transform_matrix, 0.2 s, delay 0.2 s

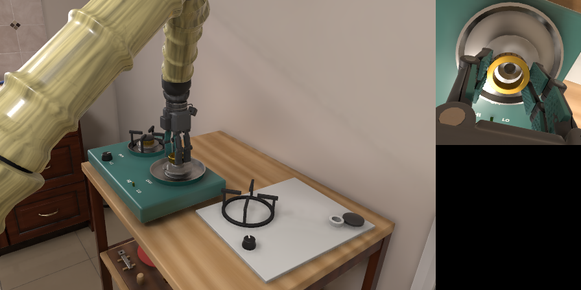R 751 -8 127, -1 -1 -100, -30 -95 1, 54. Camera 19 -689 602, 74 53 -40, 60 -80 3
matrix: 0.954 -0.300 -0.010 0.751 -0.300 -0.954 -0.011 -0.008 -0.006 0.013 -1.000 0.127; gripper: 0.054

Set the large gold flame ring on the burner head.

matrix: 0.954 -0.300 -0.007 0.751 -0.300 -0.954 -0.008 -0.007 -0.005 0.010 -1.000 0.124; gripper: 0.041
